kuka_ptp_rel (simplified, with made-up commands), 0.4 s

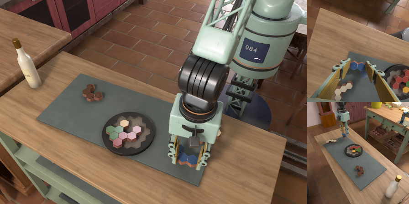R joints 2 50 88 0 42 -14, 901 -26 84, 0 0 -100, 22 -97 0, 62. Torso joints 158. Camera 1307 82 787, -59 -33 -74, -49 87 0

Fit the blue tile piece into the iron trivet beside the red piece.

PTP_REL {A1 3.03, A2 -1.28, A3 0.15, A4 0.12, A5 0.89, A6 -22.07}
GRIP(59.4)
